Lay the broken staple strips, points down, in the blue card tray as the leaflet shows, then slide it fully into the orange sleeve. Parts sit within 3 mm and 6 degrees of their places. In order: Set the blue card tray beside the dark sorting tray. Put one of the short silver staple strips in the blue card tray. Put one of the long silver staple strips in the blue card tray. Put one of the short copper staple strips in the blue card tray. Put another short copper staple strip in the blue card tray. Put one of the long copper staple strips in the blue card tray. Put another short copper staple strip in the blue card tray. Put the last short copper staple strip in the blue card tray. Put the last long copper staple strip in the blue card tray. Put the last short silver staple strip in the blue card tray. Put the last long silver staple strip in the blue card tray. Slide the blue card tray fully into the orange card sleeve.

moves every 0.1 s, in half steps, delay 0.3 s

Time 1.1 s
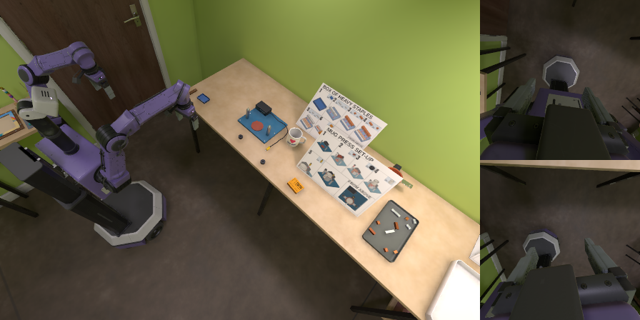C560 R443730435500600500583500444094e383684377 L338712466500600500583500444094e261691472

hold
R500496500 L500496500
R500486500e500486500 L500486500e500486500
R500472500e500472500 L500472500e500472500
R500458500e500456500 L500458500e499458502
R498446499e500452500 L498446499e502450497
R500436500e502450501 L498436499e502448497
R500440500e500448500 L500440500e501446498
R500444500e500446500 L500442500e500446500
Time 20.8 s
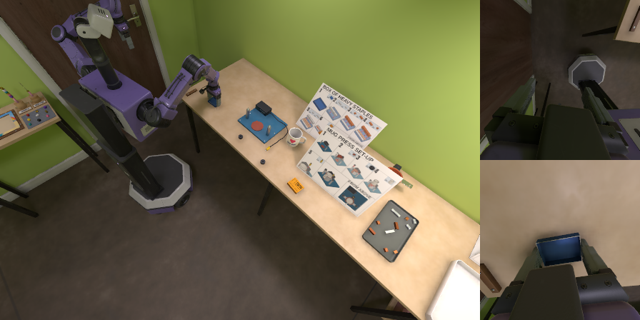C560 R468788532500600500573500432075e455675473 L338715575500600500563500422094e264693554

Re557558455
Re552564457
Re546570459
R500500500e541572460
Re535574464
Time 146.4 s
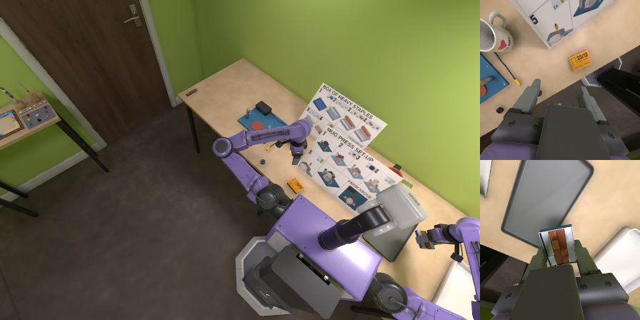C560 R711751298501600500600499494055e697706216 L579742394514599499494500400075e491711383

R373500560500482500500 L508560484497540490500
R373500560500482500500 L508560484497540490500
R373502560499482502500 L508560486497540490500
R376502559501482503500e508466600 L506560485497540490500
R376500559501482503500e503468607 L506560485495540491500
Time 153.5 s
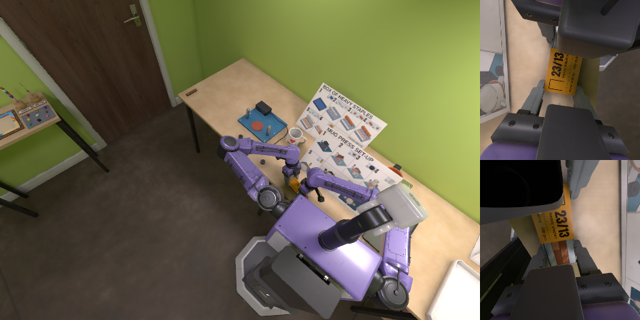C560 R599788363500600500582500557055e663712313 L586787382520594472418500443057e495712387

hold
hold
R500498500
hold
hold
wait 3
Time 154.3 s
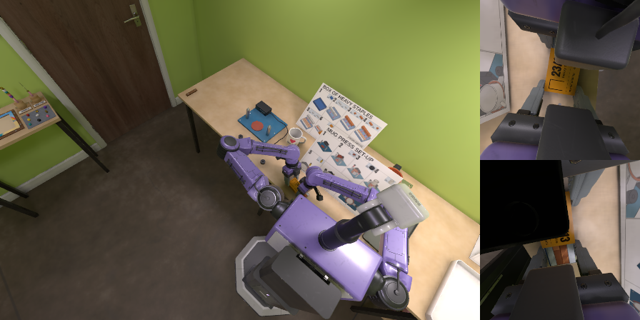C560 R598788365500600500582500557055e662712314 L586787382520594472418500443057e495712387

hold
hold
R500500500500500500510
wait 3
R505500493
R514500480
R524500466
R532502452e544492476
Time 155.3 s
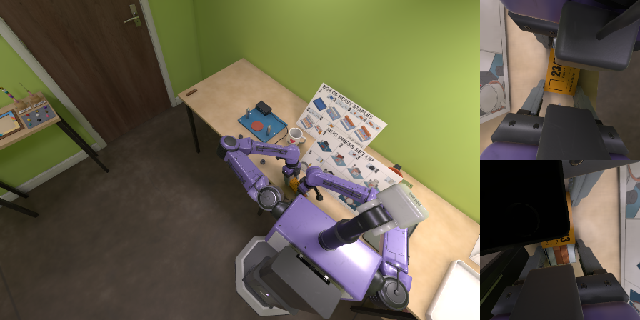C560 R598788365500600500582500557065e662712314 L586787382520594472418500443057e495712387

R534502451e544494475
R531502454e543496474
R523500468
hold
hold
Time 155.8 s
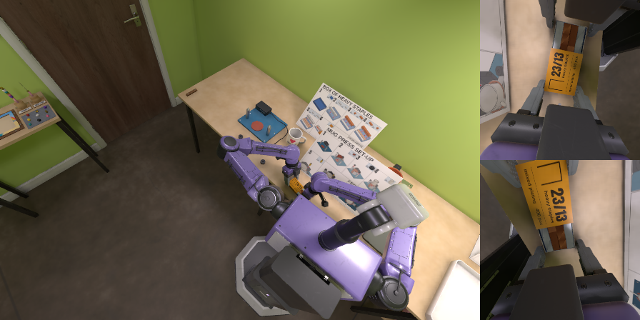C560 R605788355499600500582500557065e671710309 L586787382520594472418500443057e495712387

hold
hold
hold
R500500500500498500471
hold
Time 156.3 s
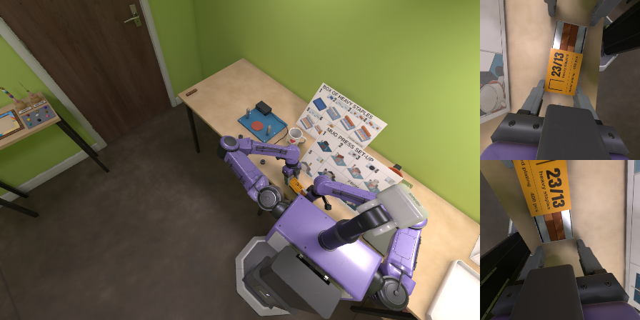C560 R606788353500600500582500557065e673710307 L586787382520594472418500443057e495712387

hold
hold
R496500505
R487500516
R479500531
R474500539
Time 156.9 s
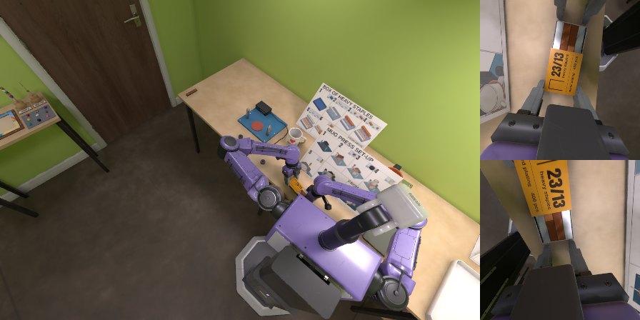C560 R606788353500600500582500558036e673710308 L586787382520594472418500443057e495712387

R471500540e461510523
R471500540e461512521
R473500535e465512518
R480500529e473510513
R486500518
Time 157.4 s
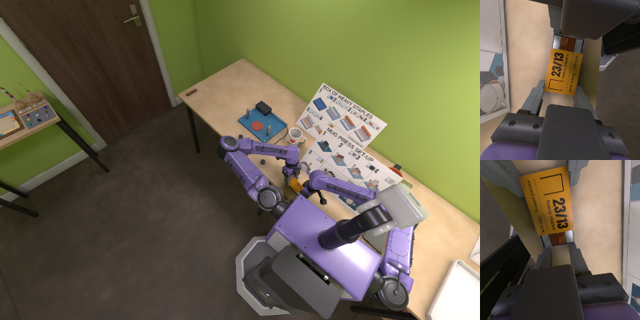C560 R601788360500600500582500558036e667711311 L586787382520594472418500443057e495712387

hold
hold
hold
R499498502500500500500
hold
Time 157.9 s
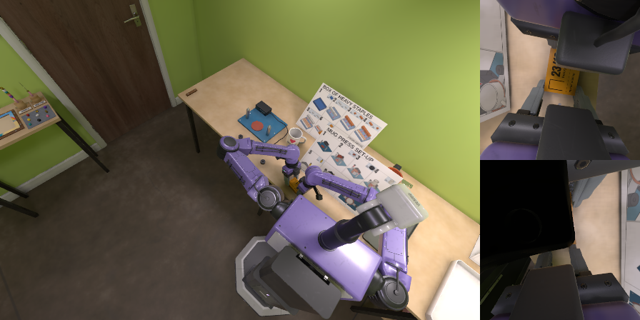C560 R598788365500600500582500558036e661713314 L586787383520594472418500442058e495713387

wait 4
R505486493 L501500496498502499518
R510470485
R515438478e531458482
R518412475e532446478 L501496498
R519392473e528438477 L499482502
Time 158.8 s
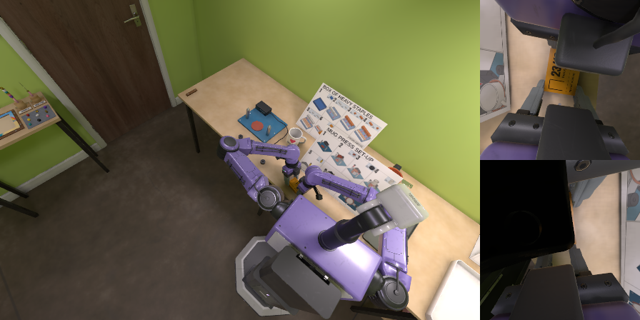C560 R598788365500600499582500558036e661712314 L586787382520594472418500443064e495713387

R519388473500500500540e528434472 L496464505
R516404476500500500540e520444476 L489438517
R512426481498500499540e514456480 L481416527500500500518
R507460488498500499525 L476398534
R502482494 L476392534
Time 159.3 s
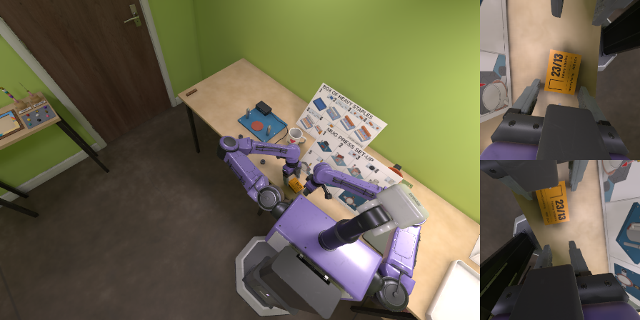C560 R602769360500600500582500558038e668701309 L586784383520594472418500443076e495713386

L481406527
L488428519499500502500
L494460510
hold
hold
